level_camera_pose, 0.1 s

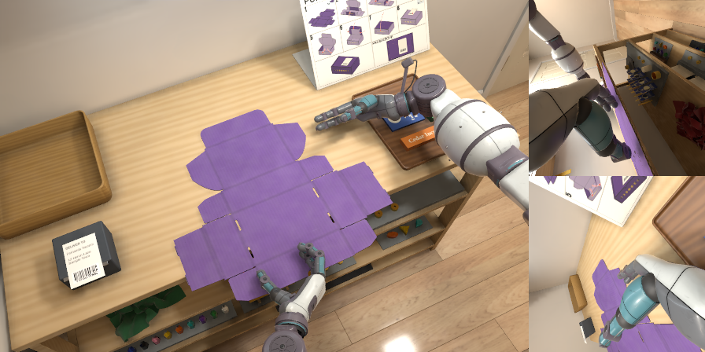R 135 915 759, -89 -8 -45, -35 75 56, 119, tips 21 -14 152, 30 130 154, 6 130 155. L -2 983 385, -47 37 80, -87 -4 -49, 91, tips 21 -2 153, 29 -114 155, 6 -114 155. Base. Camera 1808, -4 84 54, 100 5 0
R534729440411492455465575556119t500500500i500500500m500500500 L499746346453537580413496451091t500500500i500500500m500500500 B500500500

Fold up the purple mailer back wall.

L500749346453537580413496451091
